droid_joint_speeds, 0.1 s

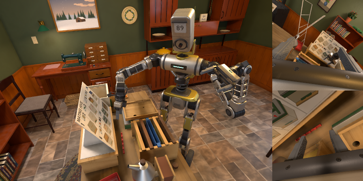R joints 67 43 -64 88 -117 93 108, 533 -251 165, 18 -6 -98, -92 -37 -15, 58. L joints 31 36 30 139 -102 85 28, 395 254 488, 83 -56 -7, -49 -78 39, 110. Torso joints 467. Base. Camera 1110 313 826, -70 -49 -51, -55 83 -5

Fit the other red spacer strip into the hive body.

[-0.17, -0.37, -0.32, -0.57, -0.22, -0.35, -0.72, 0.47, 0.00, 0.00, -0.01, 0.00, 0.00, 0.00, 0.01, 0.00, 0.000, 0.000, 0.000, 0.00]
